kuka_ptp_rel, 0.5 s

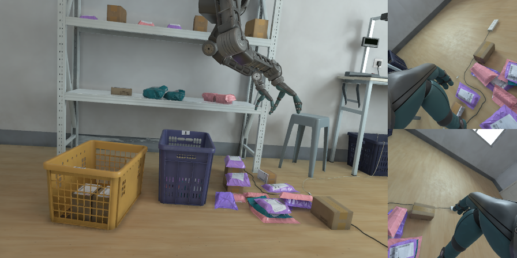R joints 13 22 -67 96 -15 -68 74, 385 -23 592, 0 0 -100, 100 0 0, 96, tips 15 -12 123, 21 106 124, 4 106 125, -13 107 122. L joints -37 18 7 103 21 -41 0, 262 365 534, -18 -3 -98, -98 -7 18, 77, tips 15 -1 124, 21 -93 125, 4 -93 125, -13 -94 122. Torso joints 296. Base. Camera 322 -1603 737, -25 95 -19, 96 27 9

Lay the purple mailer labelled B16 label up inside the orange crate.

R: PTP_REL {A1 -0.13, A2 0.04, A3 -0.06, A4 0.10, A5 -0.09, A6 -0.06, A7 0.08}
L: PTP_REL {A1 -0.21, A2 0.00, A3 0.04, A4 0.06, A5 0.03, A6 0.08, A7 -0.02}
L: GRIP(77.6)
SET_base({forward 39.9, left 16.2, turn_left -7.16})
